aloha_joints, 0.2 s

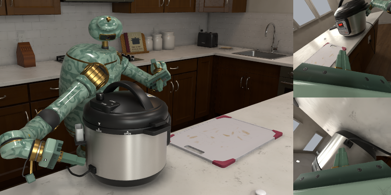R joints 144 127 -85 48 161 -130 -89, 158 -745 1007, 90 25 -35, -43 51 -74, 0. L joints 65 17 -57 124 -133 59 -45, 380 -133 1090, 8 -96 -28, -83 9 -55, 0. Torso joints 279. Camera 429 -1645 1492, -7 96 -28, 100 8 1
[1.129, 0.299, -0.993, 2.167, -2.315, 1.033, -0.788, 0.00, 2.510, 2.208, -1.477, 0.841, 2.802, -2.264, -1.548, 0.00, 0.279]

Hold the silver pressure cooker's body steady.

[1.129, 0.298, -0.993, 2.169, -2.318, 1.034, -0.785, 0.00, 2.574, 2.240, -1.494, 0.933, 2.753, -2.231, -1.511, 0.00, 0.279]
